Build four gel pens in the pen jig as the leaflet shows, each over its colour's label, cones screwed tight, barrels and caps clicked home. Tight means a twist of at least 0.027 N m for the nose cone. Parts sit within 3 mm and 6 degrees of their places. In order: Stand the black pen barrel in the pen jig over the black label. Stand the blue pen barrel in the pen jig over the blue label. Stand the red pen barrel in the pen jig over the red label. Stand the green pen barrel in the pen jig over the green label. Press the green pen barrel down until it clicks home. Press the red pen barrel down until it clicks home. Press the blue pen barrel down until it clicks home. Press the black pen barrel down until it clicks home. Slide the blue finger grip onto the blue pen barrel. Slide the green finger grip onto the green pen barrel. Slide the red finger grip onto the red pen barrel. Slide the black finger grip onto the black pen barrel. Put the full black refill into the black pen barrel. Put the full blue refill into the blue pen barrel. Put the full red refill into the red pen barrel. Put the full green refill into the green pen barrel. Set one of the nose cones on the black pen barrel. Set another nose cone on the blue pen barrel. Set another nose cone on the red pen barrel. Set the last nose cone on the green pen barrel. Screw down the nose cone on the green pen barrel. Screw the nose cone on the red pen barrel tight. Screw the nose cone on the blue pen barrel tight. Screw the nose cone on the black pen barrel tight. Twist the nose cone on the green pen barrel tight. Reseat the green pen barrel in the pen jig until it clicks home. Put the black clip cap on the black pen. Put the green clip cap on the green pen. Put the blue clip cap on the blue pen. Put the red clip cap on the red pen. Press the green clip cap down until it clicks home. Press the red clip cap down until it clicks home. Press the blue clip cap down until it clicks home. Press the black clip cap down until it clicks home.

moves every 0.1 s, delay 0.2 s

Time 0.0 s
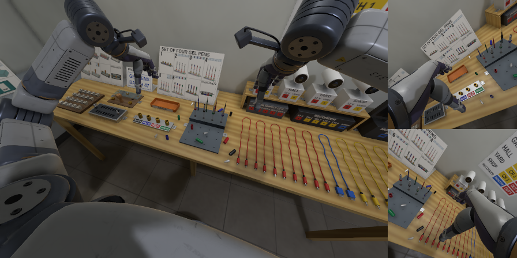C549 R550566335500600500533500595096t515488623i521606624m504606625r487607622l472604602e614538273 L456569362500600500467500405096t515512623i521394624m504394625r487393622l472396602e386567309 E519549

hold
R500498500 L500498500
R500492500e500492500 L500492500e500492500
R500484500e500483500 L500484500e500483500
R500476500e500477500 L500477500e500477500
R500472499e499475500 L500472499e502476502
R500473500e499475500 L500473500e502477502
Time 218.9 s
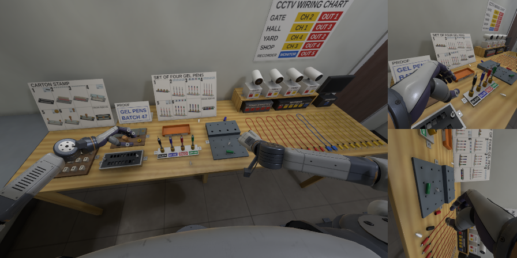C549 R573640338553574541438501579011t515528624i515565626m507544574r491540565l478539559e634575267 L426630342572568511486530406024t515473624i521434626m504434626r488433622l473431609e369599234 E493549

R539533493504501496500
R529528495502500497500
R520519496501500498500
R510510498
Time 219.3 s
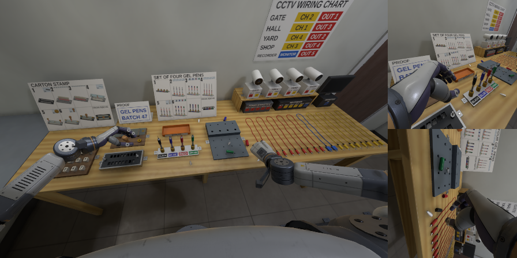C549 R588651335558568544440500580011t515528624i515565626m507544574r491540565l478539559e636572261 L426630342572568511486530406024t515473624i521434626m504434626r488433622l473431609e369599234 E493549

hold
hold
hold
hold
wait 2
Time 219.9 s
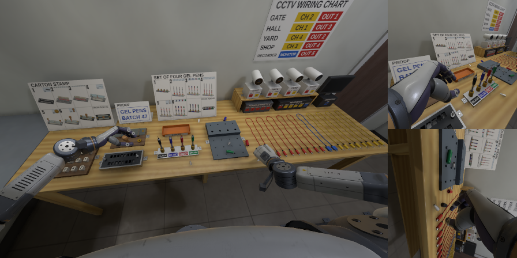C549 R592655335559567545440500580011t515528624i515565626m507544574r491540565l478539559e636572260 L426630342572568511486530406024t515473624i521434626m504434626r488433622l473431609e369599234 E493549

R497510501500501500500
R494519501
R495524500500501500500e493517511
R498521500
R499516501
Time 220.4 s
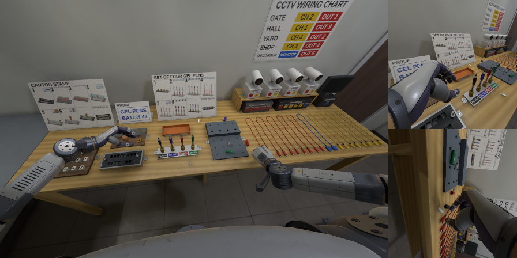C549 R591659335559567544440500580011t515528624i515565626m507544574r491540565l478539559e635575261 L426630342572568511486530406024t515473624i521434626m504434626r488433622l473431609e369599234 E493549

R500512499
R500506499
hold
R500502500
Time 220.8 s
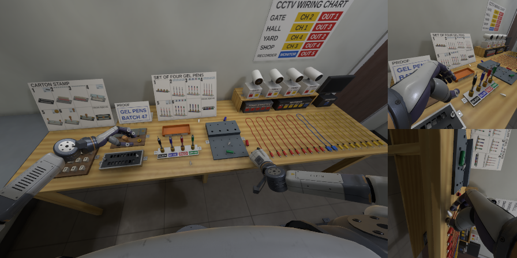C549 R590665335560567544441500580011t514528624i515565626m507544574r491540565l478539559e634580264 L426630342572568511486530406024t515473624i521434626m504434626r488433622l473431609e369599234 E493549

Rt501500500
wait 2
Rt501505500i501495500
hold
Rt501505500i501494500
Rt501505500i501493500
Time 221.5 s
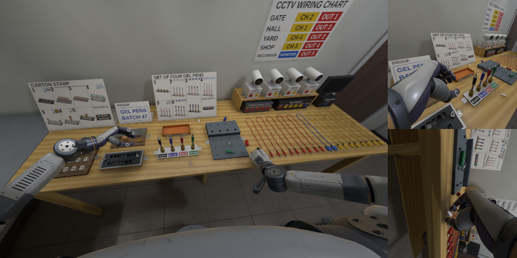C549 R590665335560567544441499581009t514530624i515564626m507544574r491540565l478539559e634580264 L426630342572568511486530406024t515473624i521434626m504434626r488433622l473431609e369599235 E493549

Rt500505500i501492499
Rt500505500i501490499
Rt500505500i501490499
Rt500502499i501494498m500500499
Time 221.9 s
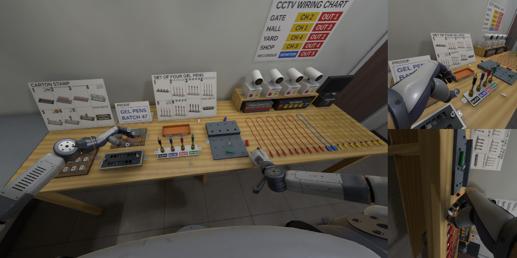C549 R590665335559567545441499580001t515536625i515560627m507544574r491540565l478539559e634580264 L426630342572568511486530406024t515473624i521434626m504434626r488433622l473431609e369599235 E493549

R502503499m500500498r499500499l501500499
hold
Rt501502499m500500498r500500498
hold
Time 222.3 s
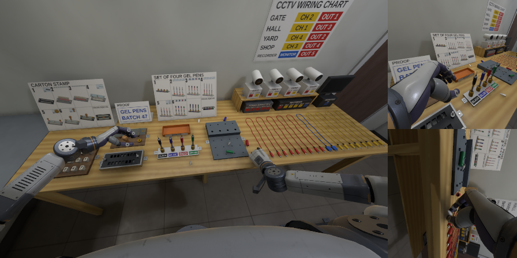C549 R590665335559567545441499580001t515536624i515560626m507544573r490540565l479539558e634580264 L426630342572568511486530406024t515473624i521434626m504434626r488433622l473431609e369599235 E493549

hold
R498486499498500500500
R491471500496500501500
R474463504493500504500
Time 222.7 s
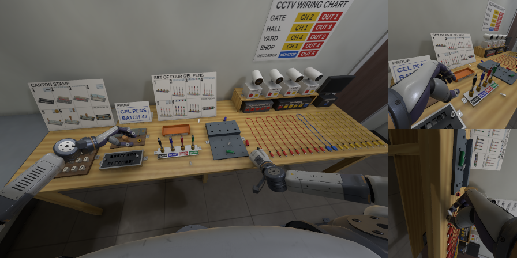C549 R590664335559567544441500580001t515535624i516559626m507544572r490540564l479539558e634579263 L426630342572568511486530406024t515473624i521434626m504434626r488433622l473431609e369599234 E493549

R458468506488499506500
R448472507485498507500
R447473508485498508500
R448474507485498509500
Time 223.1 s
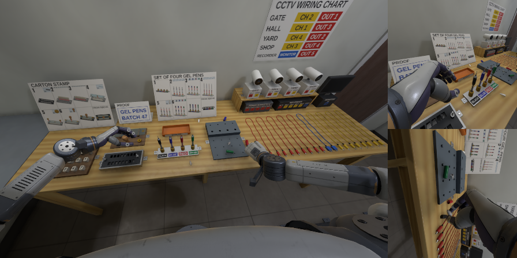C549 R578652337555575536440506580001t515535624i516558626m507544571r490540564l479539558e634577265 L426630342572568511486530406024t515473624i521434626m504434626r488433622l473431609e369599235 E493549

R449474507485498509500e481506536
R448474506486497509500
R448473507486497509500
R448474507486498509500
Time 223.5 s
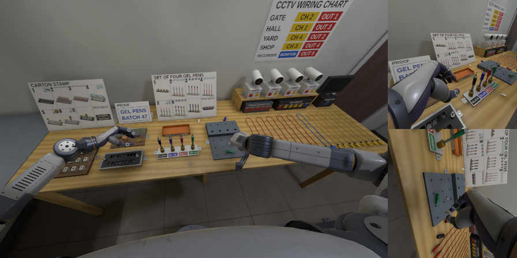C549 R556642339544587521436514575001t515535624i516558626m507544571r490540564l479539558e627581278 L426630342572568511486530406024t515473624i521434626m504434626r488433622l473431609e369599235 E493549

R449474508486498509500
R449475507486497509500
R448475507486497509500
R448476507486497510500
